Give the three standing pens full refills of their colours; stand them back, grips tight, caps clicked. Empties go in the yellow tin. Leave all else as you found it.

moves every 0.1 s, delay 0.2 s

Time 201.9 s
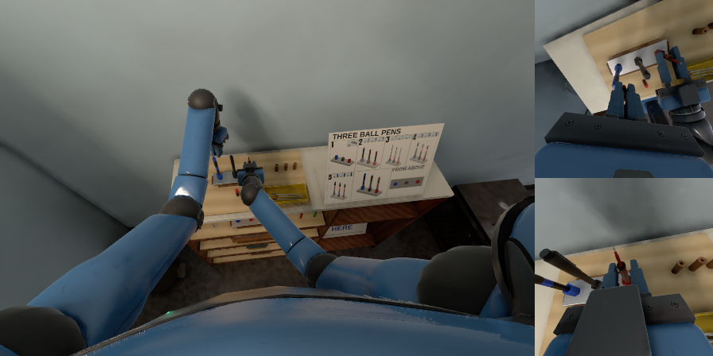C558 R480690388490550586599500512024e533644275 L457663382500600500590500456008e450622304

L539500505500509499500
R500500500 L531499504500507499500
L522501502500505500500
L512505501
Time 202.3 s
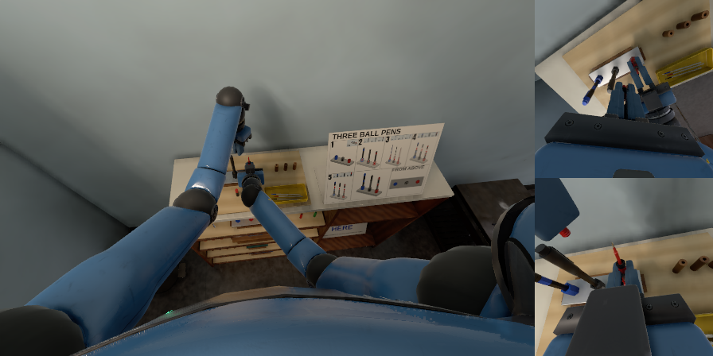C558 R480690388490550586599500512010e533644275 L475664384500600500583500444008e458617308

L505508500
L501505500
hold
hold
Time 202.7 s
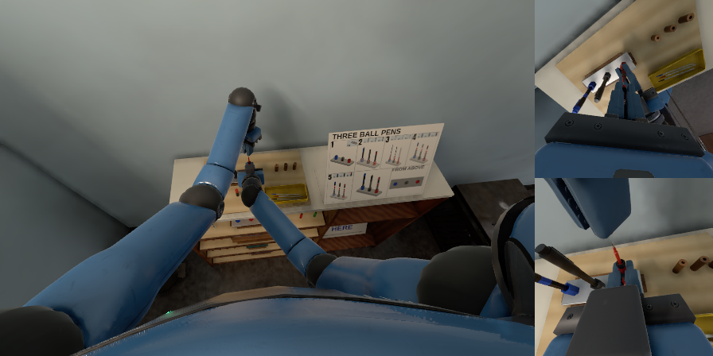C558 R480690388490550586599500512010e533644275 L480666385500600500581500441008e460616308

L499501500
L498502500500501500500
L499503500
L500504500
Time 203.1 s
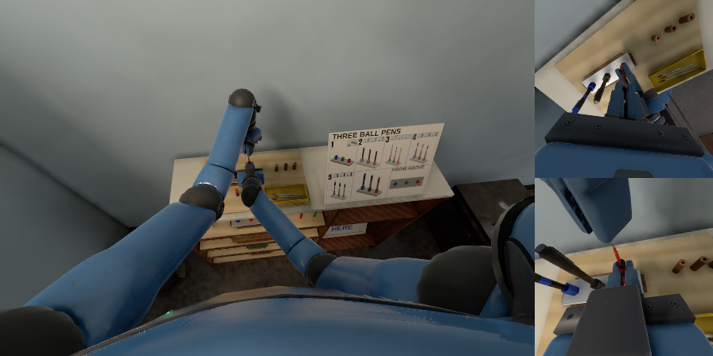C558 R480690388490550586599500512010e533644275 L480666385500600500581500441008e460616308

L500505500
L500505500
L500505500
L500505500
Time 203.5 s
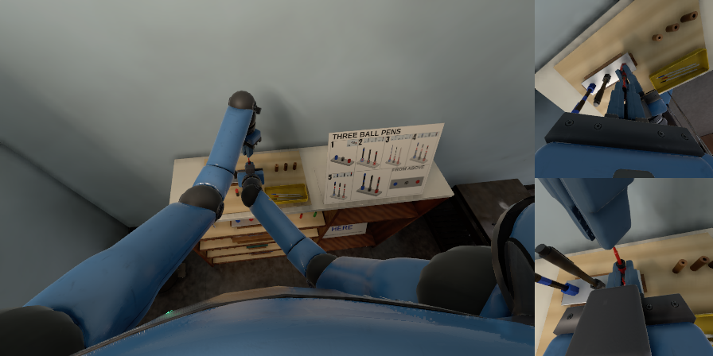C558 R480690388490550586599500512010e533644275 L480669385500600500581500441008e460616308

L500506500
L500506500
L500505500
L500505500
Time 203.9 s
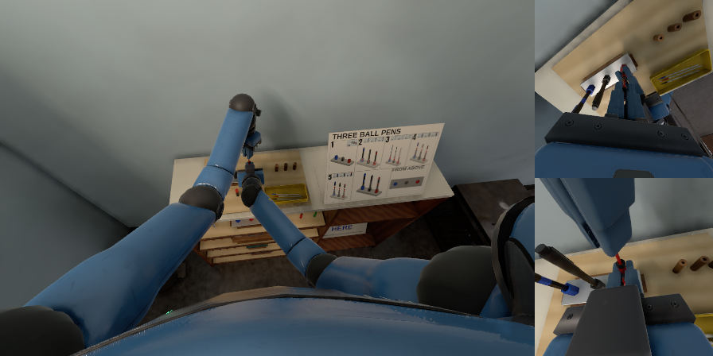C558 R480690388490550586599500512010e533644275 L480671385500600500581500441008e460617308

L500505500
L500500500
L499500499
hold
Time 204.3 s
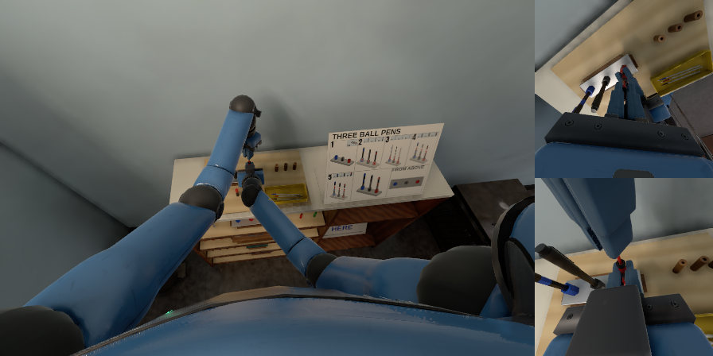C558 R480690388490550586599500512010e533644275 L480672385500600500581500441008e460616308

L500500500
hold
hold
L500501500495500499500
L500502501490499499500
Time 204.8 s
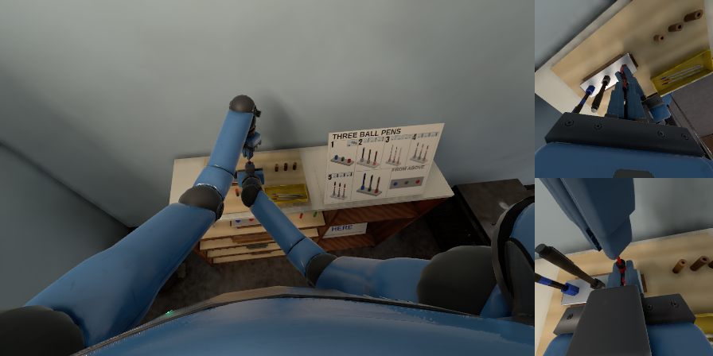C558 R480690388490550586599500512010e533644275 L480672385500600500581500441008e460617308

L500502502488499499500
L500503501490500497500
L499503500499500495500
L498500500508499493500
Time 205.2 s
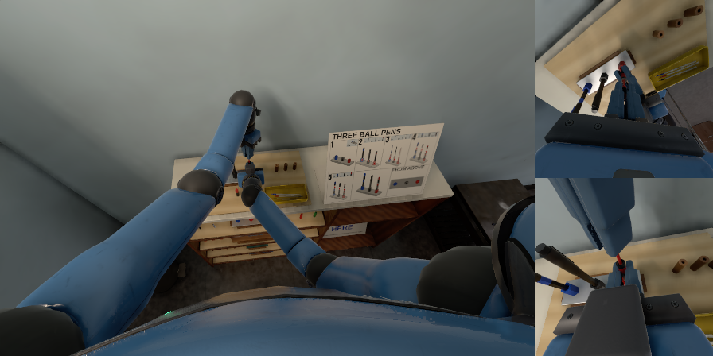C558 R480690388490550586599500512010e533644275 L480672385502599486581490442008e460603317

L498499498511499492500
L499498498511499491500
L500499499512499496500
L501501499515499509500
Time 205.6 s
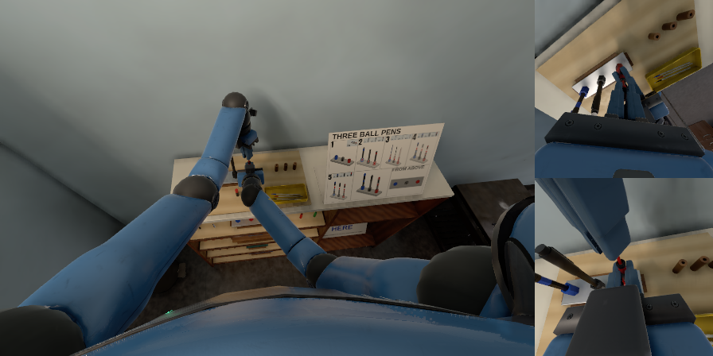C558 R480690388490550586599500512010e533644275 L479672385512599496580487442008e456618308

L502500499514499519500
L503499500502499519500
L503499501490499516500
L501499502486499511500
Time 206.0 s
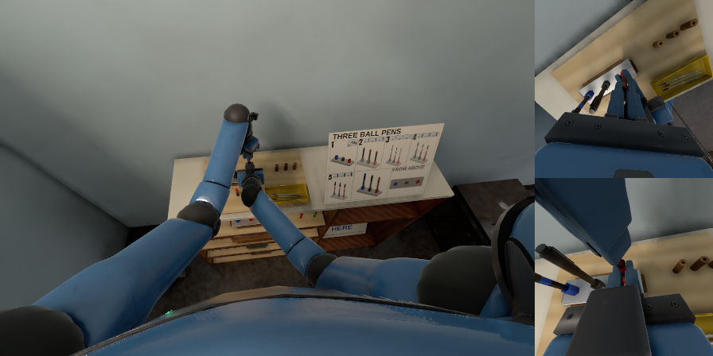C558 R480690388490550586599500512010e533644275 L480673384498599514581510442008e460623301

L499500501491500497500
L498499500498500485500
L498498499502500487500
hold
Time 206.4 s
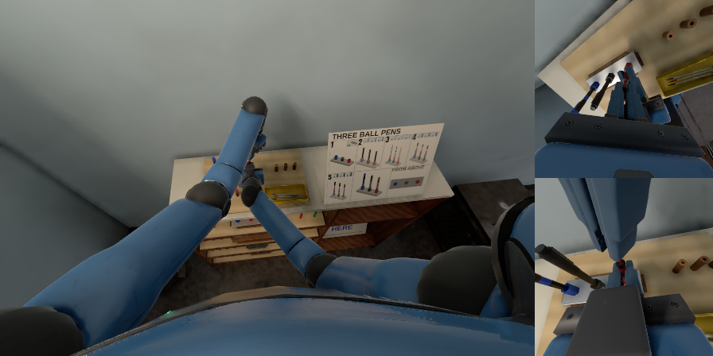C558 R479690387489550586599500512010e533644274 L480673385492600499581506441008e460616308

L500500500
hold
hold
hold
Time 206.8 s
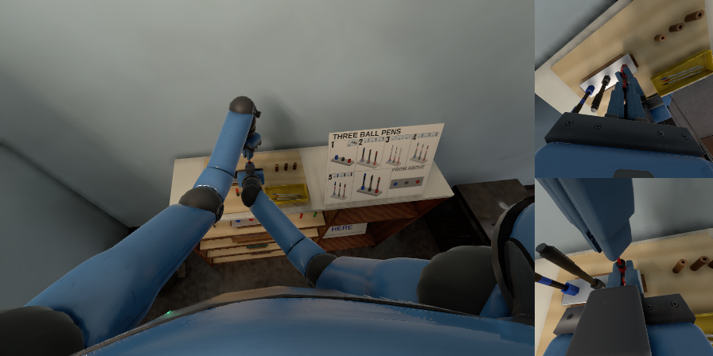C558 R480690388490550586599500512010e533644275 L480672385500600501581500441008e460617307

L500501499
L500503499
L501505499499500500500
L501506500
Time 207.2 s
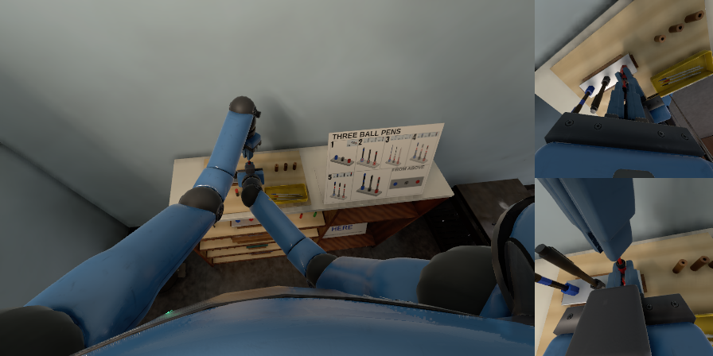C558 R480690388490550586599500512010e533644275 L480673385500600501581500441008e460617307

L501505500
L500505500
L499506500
L499505500
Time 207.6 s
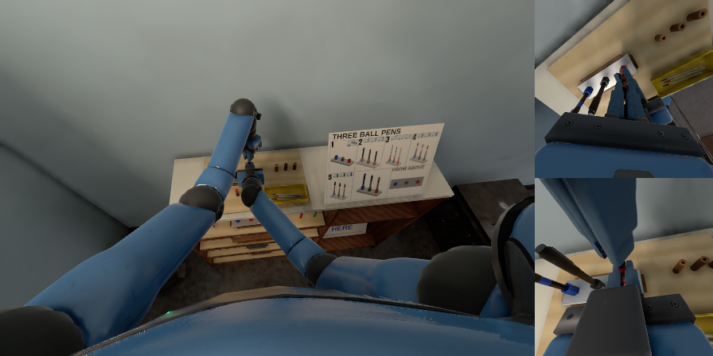C558 R480690388490550586599500512010e533644275 L480675385500600500581500441008e460617307

L500505500
L501505500
L501505500
L500504500
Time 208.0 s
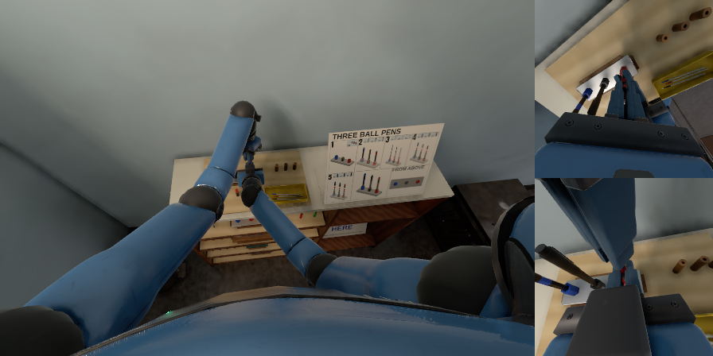C558 R480690388490550586599500512010e533644275 L480678385500600500581500441008e460617308

L500500500
hold
hold
hold
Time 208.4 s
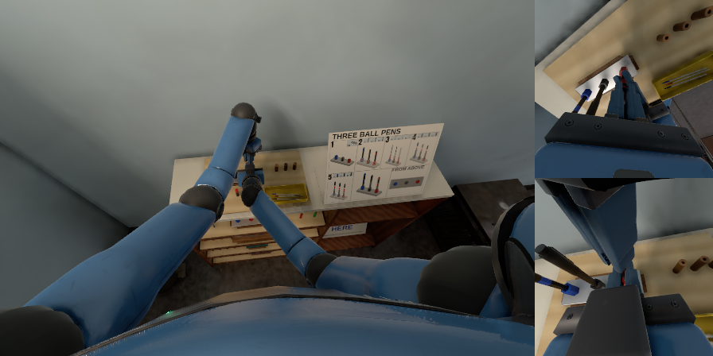C558 R480690388490550586599500512010e533644275 L480678385500600500581500441008e460617308

hold
hold
L500500500501522500500
L500501500501545500500
L500501500500553500500
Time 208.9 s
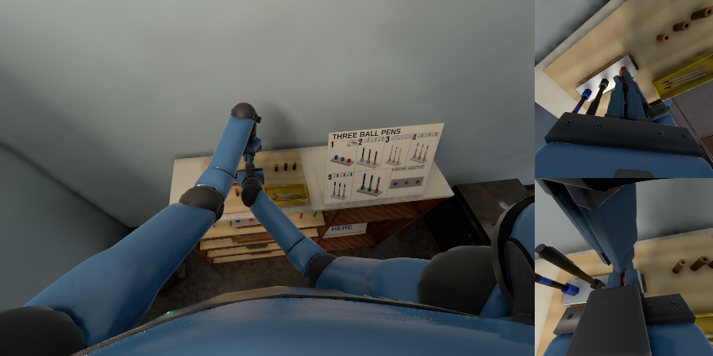C558 R480690388490550586599500512010e533644275 L480678385500600500573500431008e460617307

L500501500500553500500
L500501500500552500500
L500501500500553500500
L500501500500553500500
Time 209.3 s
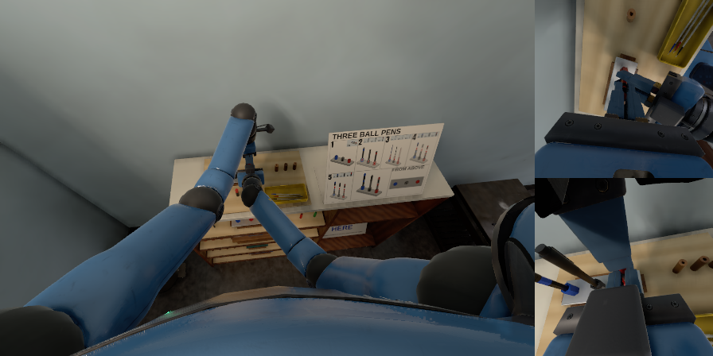C558 R480690388490550586599500512010e533644275 L480678385500600501501501400008e460617307

L500501500500553500500
L500501500500553500500
L500501500500553500500
L500501500500552500500
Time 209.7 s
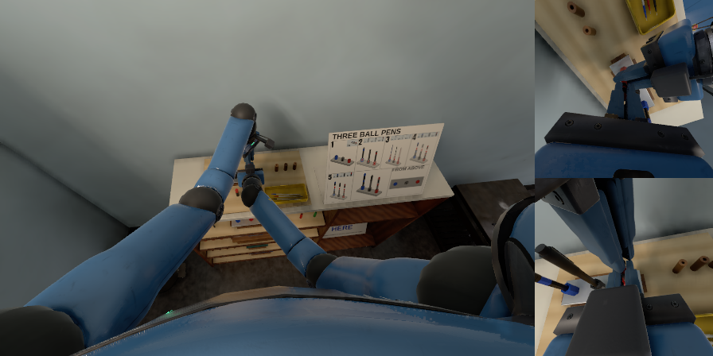C558 R480690388490550586599500512010e533644275 L480679385500600501429501430008e460617307

L500501500500553500500
L500501500500553500500
L500501500500553500500
L500501500500553501500
